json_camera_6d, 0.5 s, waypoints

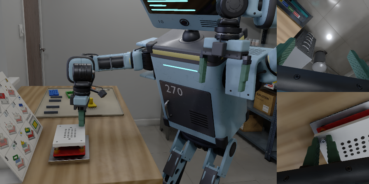R -230 123 1048, -7 96 28, 6 29 -96, 15. L 232 -26 723, -5 96 26, 70 22 -68, 110. Base. Camera 491, 5 -96 -26
{"right": {"position": [-0.230, 0.123, 1.048], "rotation": [0.996, 0.051, 0.074, 0.057, 0.287, -0.956], "gripper": 0.015}, "left": {"position": [0.232, -0.026, 0.723], "rotation": [0.717, -0.152, 0.681, 0.696, 0.220, -0.683], "gripper": 0.110}, "base": [0.000, 0.000, 0.000]}

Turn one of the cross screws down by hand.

{"right": {"position": [-0.230, 0.123, 1.047], "rotation": [0.383, -0.238, 0.893, 0.921, 0.171, -0.350], "gripper": 0.015}, "left": {"position": [0.232, -0.026, 0.723], "rotation": [0.717, -0.152, 0.681, 0.696, 0.220, -0.684], "gripper": 0.110}, "base": [0.000, 0.000, 0.000]}
